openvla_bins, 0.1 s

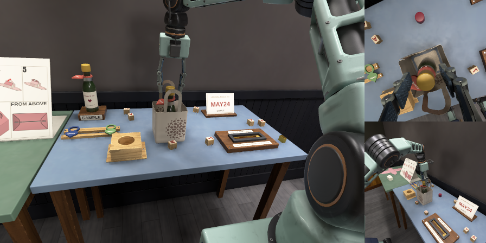R -44 -127 703, -11 81 57, 99 3 16, 60. Camera 424, 8 -88 -46

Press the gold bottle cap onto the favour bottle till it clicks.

128 127 128 128 128 128 110
